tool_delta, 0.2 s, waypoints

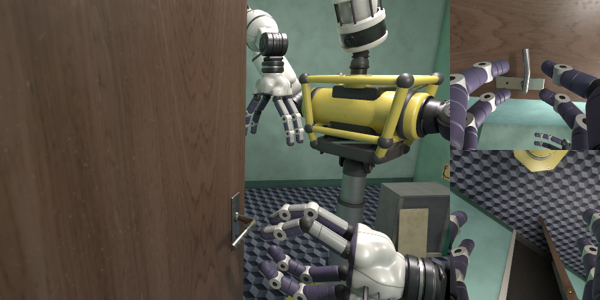R 180 244 1102, 0 100 0, 67 0 -75, 202, tips 29 -117 235, 29 116 235, -29 116 235, -29 -116 235. L 103 359 531, -89 1 45, -2 -100 -3, 56, tips 29 41 235, 29 -41 234, -29 -41 234, -29 41 234. Camera 1377, 0 27 96, 100 1 0

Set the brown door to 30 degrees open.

R500500500500500500500 L500500492500499500501t500500500i500500500m500499500r500500500
